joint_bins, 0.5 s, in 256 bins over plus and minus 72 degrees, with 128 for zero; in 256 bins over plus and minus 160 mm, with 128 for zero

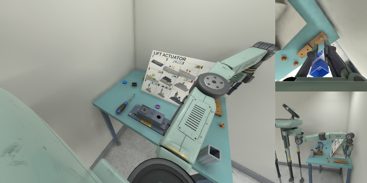R joints 0 105 93 33 78 102 -84, 884 -197 92, -1 0 -100, 77 -64 -1, 18. Torso joints 601. Base. Camera 226 45 486, 62 40 -68, 54 -84 0

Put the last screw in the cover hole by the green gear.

126 127 128 131 128 126 127 38 128 128 128 128
